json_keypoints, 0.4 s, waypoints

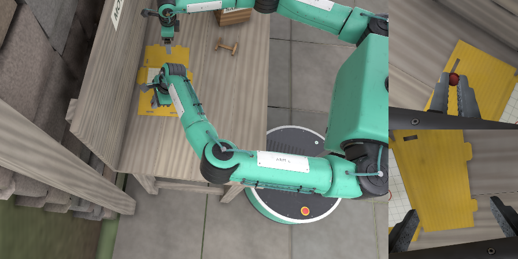R 805 -199 81, -1 3 -100, 26 -97 -3, 97. L 770 98 76, 36 23 -91, 52 -85 -1, 12. Base. Camera 491 543 1154, 8 -34 -94, -96 -29 2
{"right": {"points": [805.6, -202.5, 200.5, 789.4, -142.3, 82.4, 820.0, -255.5, 78.8]}, "left": {"points": [727.3, 70.4, 185.3, 778.2, 84.0, 76.3, 761.6, 111.3, 76.6]}, "base": [0.0, 0.0, 0.000]}

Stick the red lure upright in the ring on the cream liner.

{"right": {"points": [806.2, -203.0, 190.7, 790.0, -142.8, 72.6, 820.6, -256.0, 69.0]}, "left": {"points": [726.0, 7.0, 181.4, 778.4, 0.7, 72.6, 774.2, 29.6, 72.8]}, "base": [0.0, 0.1, 0.000]}
